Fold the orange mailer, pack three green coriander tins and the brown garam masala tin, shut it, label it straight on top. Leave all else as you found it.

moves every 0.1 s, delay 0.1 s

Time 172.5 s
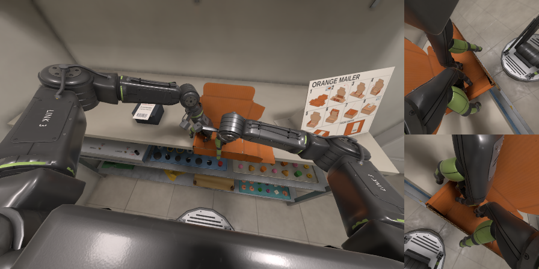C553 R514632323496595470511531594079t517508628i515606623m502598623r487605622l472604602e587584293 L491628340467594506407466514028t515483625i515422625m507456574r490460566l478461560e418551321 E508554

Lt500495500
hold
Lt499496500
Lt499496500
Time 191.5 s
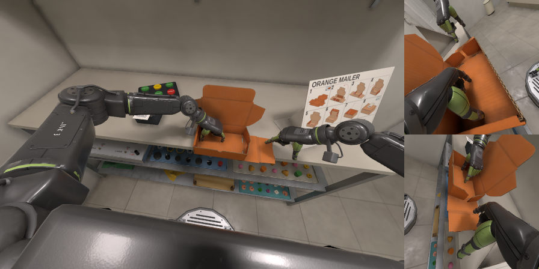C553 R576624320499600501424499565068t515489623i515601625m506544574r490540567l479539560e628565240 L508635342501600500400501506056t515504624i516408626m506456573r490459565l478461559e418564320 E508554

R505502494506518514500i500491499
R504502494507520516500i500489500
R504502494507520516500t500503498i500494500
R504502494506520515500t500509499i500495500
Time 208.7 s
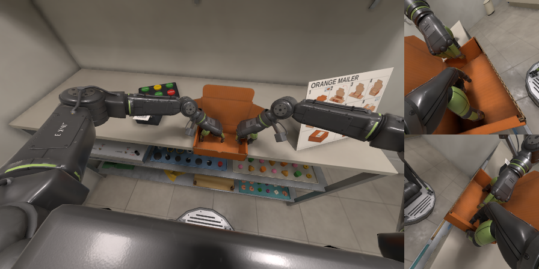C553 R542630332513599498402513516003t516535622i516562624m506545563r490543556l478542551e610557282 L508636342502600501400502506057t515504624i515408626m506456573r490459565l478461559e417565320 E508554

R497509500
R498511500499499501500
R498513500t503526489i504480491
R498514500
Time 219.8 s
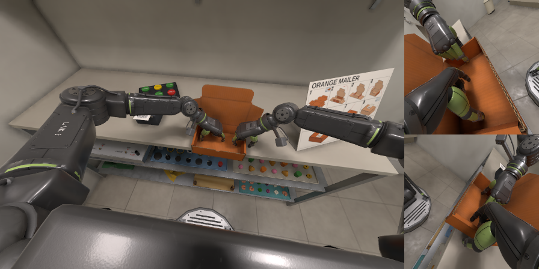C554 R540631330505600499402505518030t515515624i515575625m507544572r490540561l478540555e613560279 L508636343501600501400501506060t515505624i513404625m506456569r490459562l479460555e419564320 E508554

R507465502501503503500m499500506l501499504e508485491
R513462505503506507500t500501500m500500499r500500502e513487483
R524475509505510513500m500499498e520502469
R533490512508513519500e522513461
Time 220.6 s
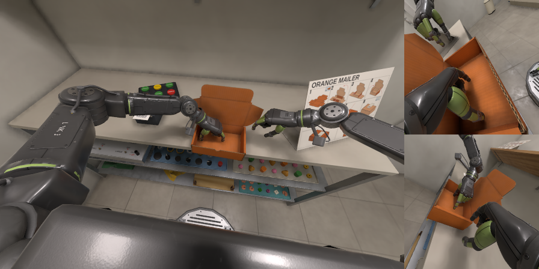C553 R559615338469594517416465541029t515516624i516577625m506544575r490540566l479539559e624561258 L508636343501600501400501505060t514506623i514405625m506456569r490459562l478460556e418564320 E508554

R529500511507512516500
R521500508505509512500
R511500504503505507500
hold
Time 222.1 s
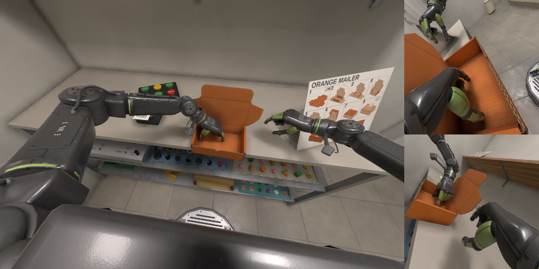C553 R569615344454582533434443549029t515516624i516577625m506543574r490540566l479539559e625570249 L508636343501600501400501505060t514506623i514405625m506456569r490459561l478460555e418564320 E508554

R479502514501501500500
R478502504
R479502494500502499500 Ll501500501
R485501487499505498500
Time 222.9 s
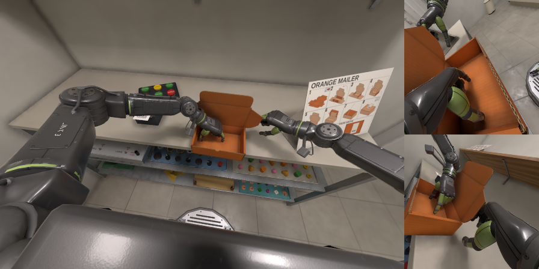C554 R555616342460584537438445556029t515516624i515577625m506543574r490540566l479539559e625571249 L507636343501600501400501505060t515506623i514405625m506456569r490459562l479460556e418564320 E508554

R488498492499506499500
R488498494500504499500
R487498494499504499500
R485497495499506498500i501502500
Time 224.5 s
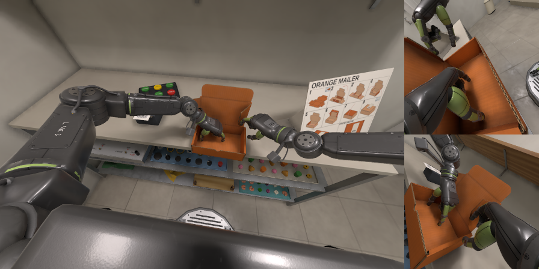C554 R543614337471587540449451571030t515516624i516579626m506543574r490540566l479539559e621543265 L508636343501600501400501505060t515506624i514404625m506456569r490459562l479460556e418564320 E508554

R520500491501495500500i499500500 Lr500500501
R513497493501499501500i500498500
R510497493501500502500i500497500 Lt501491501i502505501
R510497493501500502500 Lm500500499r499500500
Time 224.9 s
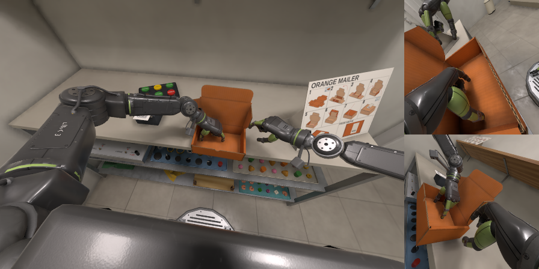C553 R551614333466586539443448563030t515516624i515579625m506543574r490540566l479539559e627555249 L508636343501600501400501505060t514506623i513405625m506456570r491459562l479460556e418564320 E508554

R512497493501501501500 Lr499500499l500500499
R512496493502500501500
R513496492502500502500 Lr500500499
R516496490502501502500
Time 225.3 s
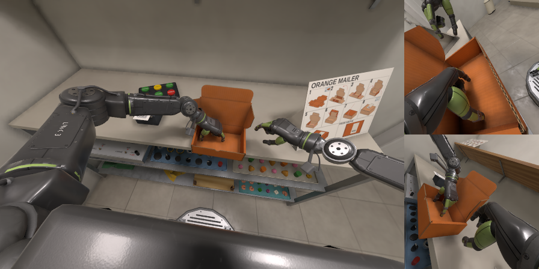C553 R556612330464584541444446562029t515516624i515577625m506543574r490540566l479539559e629562238 L508636343501600501400501505060t515506624i514405625m506456569r490459562l479460556e418564320 E508554

R516495491502501502500
R509497495
R502499499501500501500 Li501504501
Ll500500501
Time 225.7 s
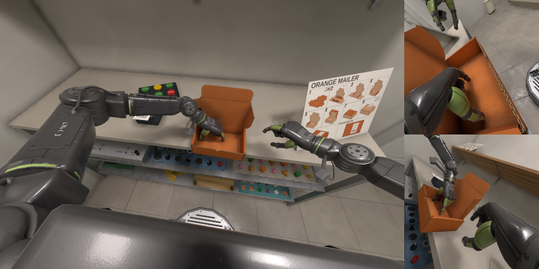C553 R562611326463582543446443562029t515516624i515577625m506543574r490540566l479539559e629563230 L508636343501600501400501505060t515506624i514405625m506456569r490459561l479460555e418564320 E508554

Lr500500501
hold
Li502505501
Lr500500499l501500499
L496515502
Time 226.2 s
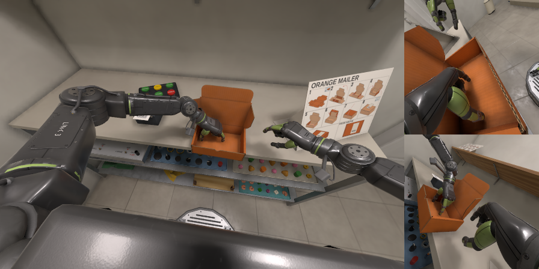C553 R562611326462582543446442561029t515516624i515577625m506543574r490540566l479539559e629564230 L508636343501600501400501506060t514506624i514405625m506456569r490459562l478460556e418564320 E508554

L493513510
L491512518
L489512524
L488511525t495496501i499505501
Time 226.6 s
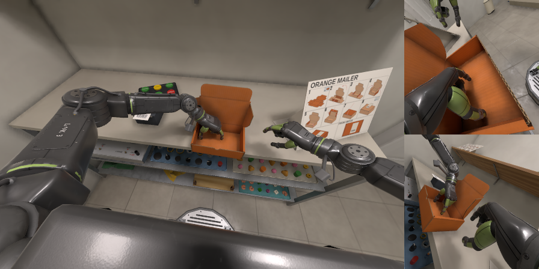C553 R561611326462582543446442561029t515516624i515577625m506543574r490540566l479539559e629564230 L506636348500600500400500506057t519502624i516404625m506456569r490459561l479460555e418566321 E508554

L487511525i499504501m500500501r500500501l500500501
L488511524r500500502
L488511523t497499500i500503500m500500502l500501502
L489511523
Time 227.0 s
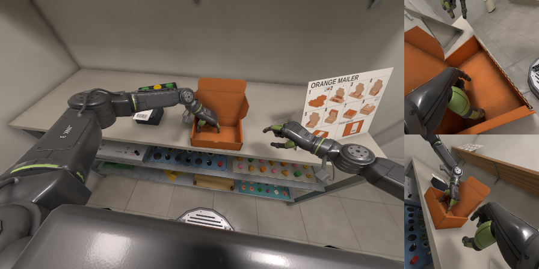C553 R561611326462582543446442561029t515516624i515577625m506543574r490540566l479539559e629564230 L503636358500600500400500506055t518501625i515404625m506456570r490459562l479460556e420568320 E508554

L489510524t498496501i500506501
L489510523t498496501i500505501m500500499r500500499l500500499
L489511521t498497500
L491511514t497499500i500503500
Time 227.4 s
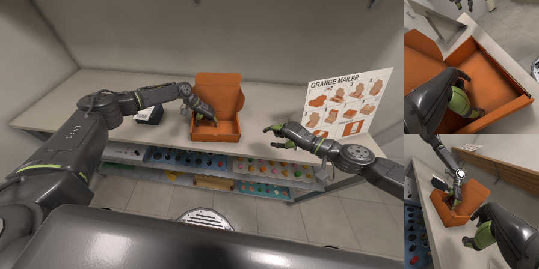C553 R561611326462582543446442561029t515516624i515577625m506543574r490540566l479539559e629564230 L500636367500600501400500506054t518500625i515405625m506456571r490459563l479461557e424570321 E508554

L495511502t497498500i500504501
L496511497
Lt498498500i501503500m500500501r500500501l500500501
R499499501 Lt499499500i501502500
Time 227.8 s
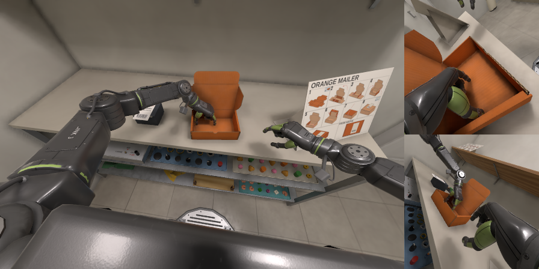C554 R561611326462582543446442561029t515516624i515577625m506543574r490540566l479539559e629564229 L499636369500600501400500506054t516500624i513405625m506456570r490459562l479461556e425570321 E508554

hold
Lm500500501r500500501
R499495502498500499500 Ll500500501
R500488505496501498500 Lm500500501
R502483507495503497500 Lt499500500m500500501r500500501
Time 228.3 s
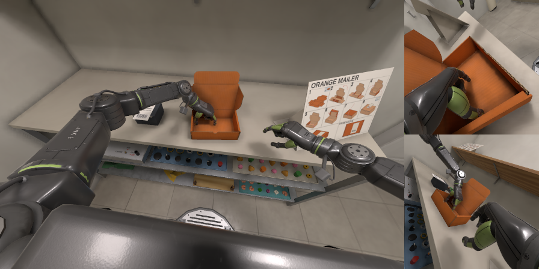C553 R561610326462582542446443562029t515516624i515577625m506543574r490540566l479539559e629563230 L499636369500600501400500506054t516500624i514405625m506456571r490459563l479461557e425570321 E508554

R502482507495503497500e501491503
R502477509493504496500e501494505 Lm500500501
R504471513491505495500 Li501501500
R506466516489507494500 Ll501500501
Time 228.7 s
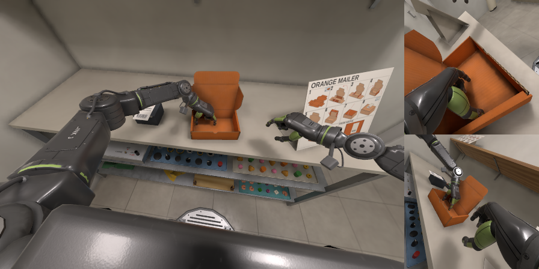C553 R563603329468587537446451568029t515516624i515577625m506543574r490540566l479539559e629559232 L499636369500600501400500506054t516500624i513405625m506456572r490459564l478461558e425570321 E508554

R510462518487508493500 Lr500500501
R513456522485509492500
R516455524483510492500
R520458525483510491500 Li502501501
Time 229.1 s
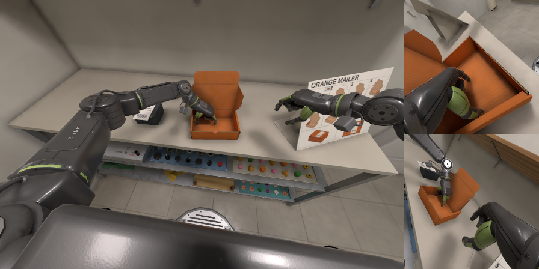C553 R568587337481596522450471582029t515516624i515577625m506543574r490540566l479539559e628557243 L499636369500600501400500506055t516500624i513405625m506456573r490459565l479461559e425570321 E508554

R524462526482510490500
R527465527482510490500
R530468528482510490500
R531470528482509490500
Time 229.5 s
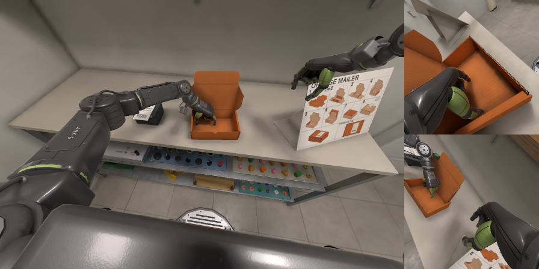C554 R580570347496600498461500592029t515516624i515577625m506543574r490540566l479539559e622550263 L499636369500600501400500506054t516500624i514405625m506456573r490459565l479461559e425570321 E508554

R530479530485507492500e468470540
R527490534490505494500
R525499533495503495500
R519506528498501497500
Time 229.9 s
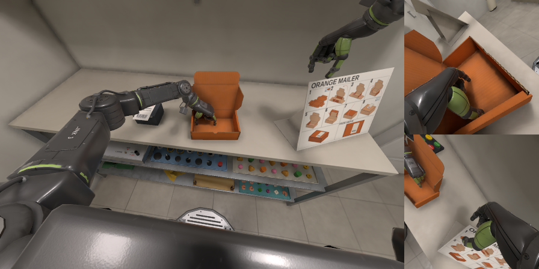C554 R593561360505597477473524593029t515516624i515577625m506543574r490540566l479539559e608538281 L499636368500600501400500506054t516500624i514405625m506456573r490459565l479461559e425570320 E508554

R513508518
R506505508
R501502502
hold
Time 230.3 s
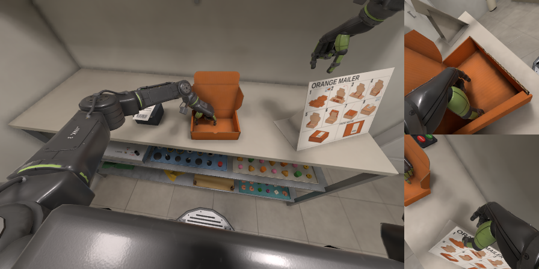C554 R600563368507596475475526593029t515516624i515577625m506543574r490540566l479539559e600536289 L499636368500600501400500506054t516500624i514405625m506456573r490459565l479461559e425570320 E508554

hold
R500508499t500503500i500497500
R501517498t501514498i501486498m500500498r500501498l500500499
R502522496t500505499i500495499m500501500r500501500l500500501
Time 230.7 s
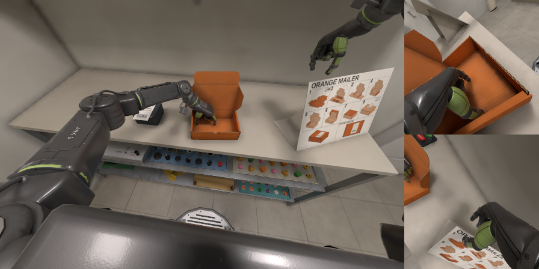C554 R600565368507597475475526593027t515518624i515576625m506543574r490540566l479539559e601537288 L499636368500600501400500506054t516500624i514405625m506456573r490459565l479461559e425570320 E508554

R502521496t501516497i502485497m500500498r500501498l500500499
R502518495t499496501i499504501m500500501r500500501l500500501
R501514495m500500501
R500511495
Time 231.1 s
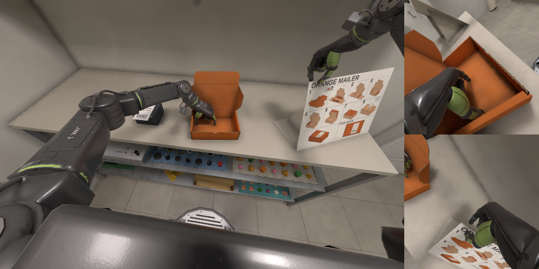C554 R601574366507597475475526593013t515527623i516567624m506543573r490541565l479539559e605543285 L499636368500600501400500506054t516500624i514405625m506456573r490459565l479461559e425570320 E508554

R500510494
R499505496
R499501499
hold
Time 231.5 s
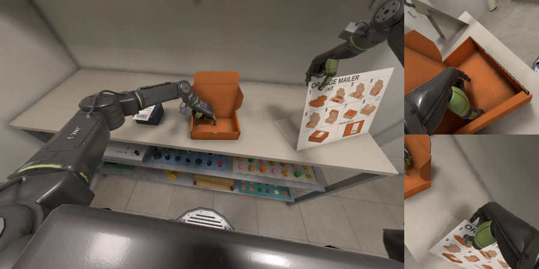C554 R602578364507597475475526593021t514521624i515572625m506544574r490540566l479539560e608545283 L499636368500600501400500506054t516500624i514405625m506456573r490459565l479461559e425570320 E508554

hold
Rt501506500i500495500
hold
Rt500506500i500495500
Rt500505500i500495500
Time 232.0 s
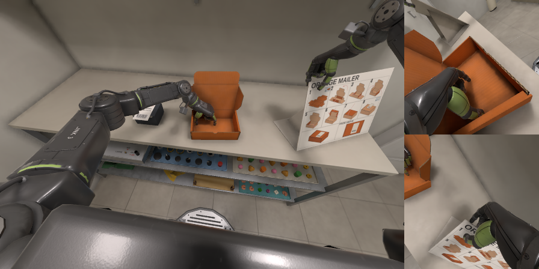C554 R602578364507597475475526593016t515525624i515569625m506544574r490540566l479539560e608545283 L499636368500600501400500506054t516500624i514405625m506456573r490459565l479461559e425570320 E508554

Rt500504500i500495500
Rt500504500i500495500
Rt500504500i500494500
Rt500504500i501494500
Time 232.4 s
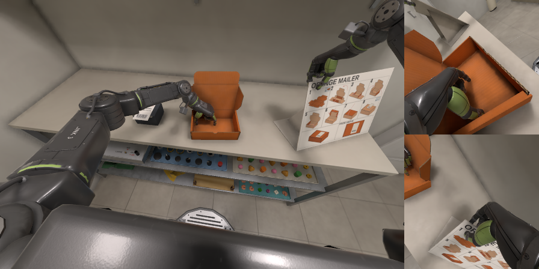C554 R602578364507597475475526593008t515530624i515564626m506544574r490540566l479539560e608545283 L499636368500600501400500506054t516500624i514405625m506456573r490459565l479461559e425570320 E508554

Rt500504500i501494500
Rt500504500i501494500
Rt500505500i501494500
Rt500505500i501494500
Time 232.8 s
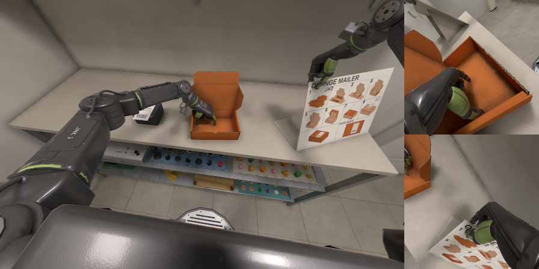C554 R602578364507597475475526593000t515535624i516557626m506544574r490540566l479539560e608545283 L499636368500600501400500506054t516500624i514405625m506456573r490459565l479461559e425570320 E508554

Rt499505500
Rt500501499i500497499
Rt501507497i501491497m500500499r500500499l500500499
Rt501514495i502485494m500500497r500500497l501500497
Rt502518493i503482492
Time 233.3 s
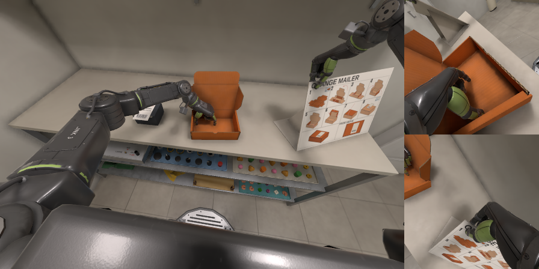C554 R602578364507597475475526593000t515538624i517553626m506544574r490540565l478539560e608545283 L499636368500600501400500506054t516500624i514405625m506456573r490459565l479461559e425570320 E508554

Rm500500497r500500497
Rm500500497r500500497l501500497
Rm500500497
Rt501516494m500500497r500500497
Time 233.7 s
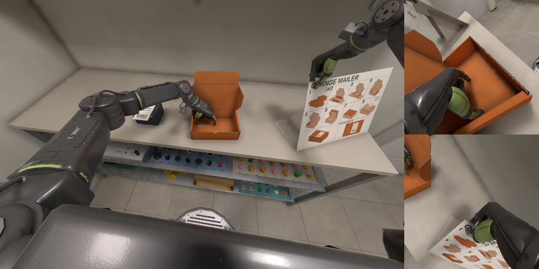C554 R602578364507597475475526593000t516539624i518552626m506544570r491540562l479539556e608545283 L499636368500600501400500506054t516500624i514405625m506456573r490459565l479461559e425570320 E508554

Rm500500497r499500497l500500498
hold
Rm500500497r500501498l500501498
R499498500
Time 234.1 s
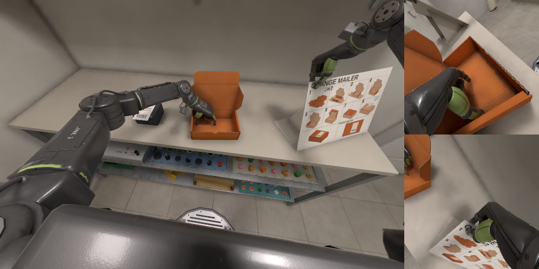C554 R602578364507597475475526593000t516539624i518552626m506544567r490540559l479539553e608545283 L499636368500600501400500506054t516500624i514405625m506456573r490459565l479461559e425570320 E508554

Rm500500497r500501498
Rm500501498r499501499l500501499
hold
hold
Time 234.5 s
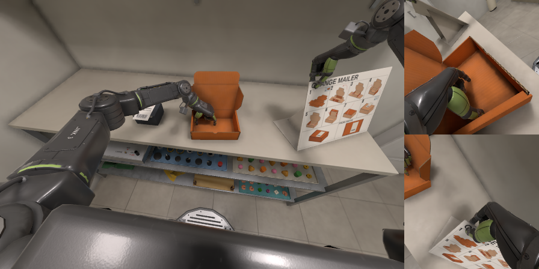C554 R602578364507597475475526593000t516539624i518552626m506544563r490541557l479541552e608545283 L499636368500600501400500506054t516500624i514405625m506456573r490459565l479461559e425570320 E508554

R493499501500501500500r500501499l500501499
R487499501500502500500
R484498502500503500500
R485498502500503500500
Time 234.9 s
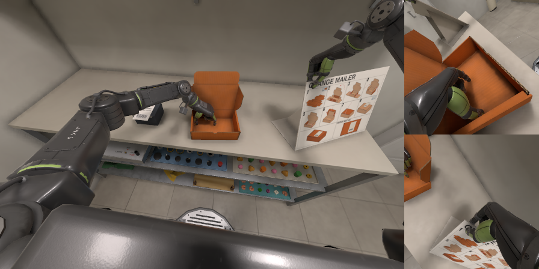C554 R598578364506597475477526594000t516539624i518552626m506545563r490542556l478542551e608545283 L499636368500600501400500506054t516500624i514405625m506456573r490459565l479461559e425570320 E508554

R485498502500503500500
R485499502500503500500e497497503
R485499502500502500500e497495503
R485498502500502500500e497497502
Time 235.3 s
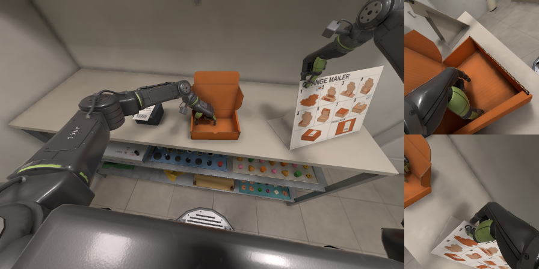C554 R593578365505596474481526595000t515539624i518552625m506545563r490542556l478542551e607545284 L499636368500600501400500506054t516501624i514405625m506456573r490459565l479461559e425570320 E508554

R485498502501503500500e497501504
R486499502500503500500t503516494r500501500e496501504
R486498502500503500500
R487498502
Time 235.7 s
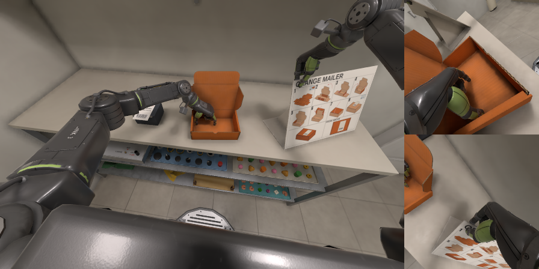C554 R587578366504596474485526595000t515539624i518552625m506545563r490543556l478542551e606545285 L499636368500600501400500506054t516500624i514405625m506456573r490459565l479461559e425570320 E508554

R491499501500501500500
hold
R498498500
hold
R499499500500501500500t503519492i502480491
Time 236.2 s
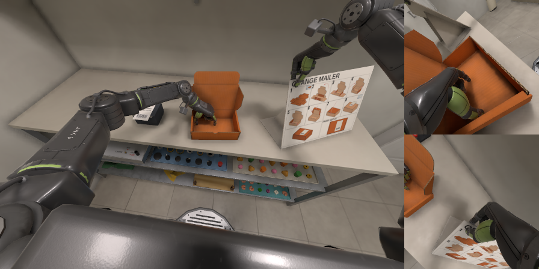C554 R584578367504597474486526596000t516539624i518552625m506545563r490543556l478542551e605544286 L499636368500600501400500506054t516500624i514405625m506456573r490459565l479461559e425570320 E508554

R499499500500507500500t504521491i503478490
R500499499500514500500
R500498499501517500500t504521491i503478489
R500499499500517500500
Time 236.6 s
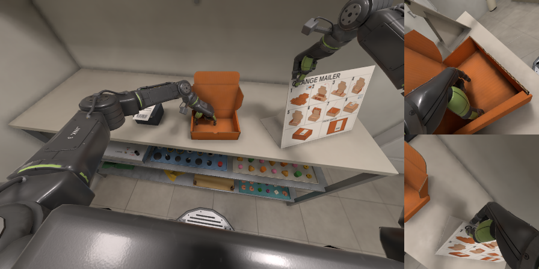C554 R585577366500597474499526597000t514540624i517551626m506545563r490543556l478542551e605544286 L499636368500600501400500506054t516500624i514405625m506456573r490459565l479461559e425570320 E508554

R499499499500516500500
R499499499500515500500
R499499500500510500500
Rt507521491
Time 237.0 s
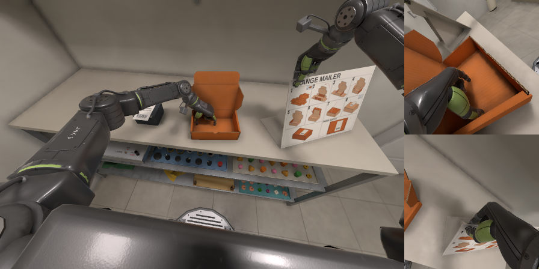C554 R585577366494597475521526594000t513540624i517551625m506545563r490543556l478542551e605544286 L499636368500600501400500506054t516500624i514405625m506456573r490459565l479461559e425570320 E508554

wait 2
Rt504511496i501489495
Rt499500500i500499500
Rt500498500i500502500
Rt501496500i501503500
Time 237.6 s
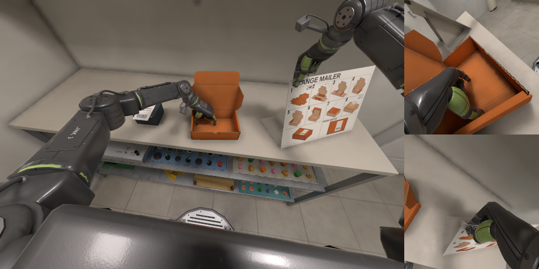C554 R584577366494597475522526594000t513540624i517552626m506545563r490543556l478542551e605544286 L499636368500600501400500506054t516500624i514405625m506456573r490459565l479461559e425570320 E508554

Rt501489500i499511499m500499503r500499502l500499501
Rt502474500i498526499m500497504r500500504l501497503
Rt502480500m500499507r500499504l501498505
Rt502488500i499514500m500500504r500498506
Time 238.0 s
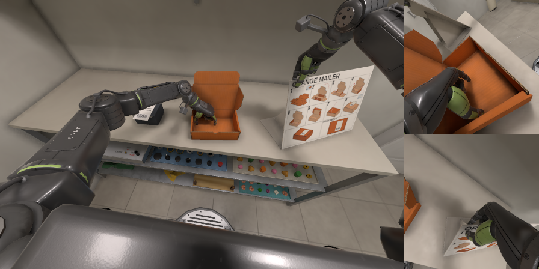C554 R584577366494597475522526594010t513528624i516563625m506544565r490542558l478540552e605544286 L499636368500600501400500506054t516500624i514405625m506456573r490459565l479461559e425570320 E508554

Rt501498500m500501506l500500502
Rm500500505r500500503l500501503
Rm500500504r500500502
Rr500500502
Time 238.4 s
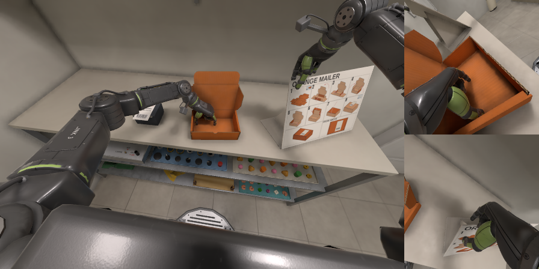C554 R585577366494597475522526594029t515516624i515578625m506543572r490541563l479539556e605544286 L499636368500600501400500506054t516500624i514405625m506456573r490459565l479461559e425570320 E508554

Rl500500502
Rr500500502
Rr500500501l500499501
hold
R499495501
R500489504
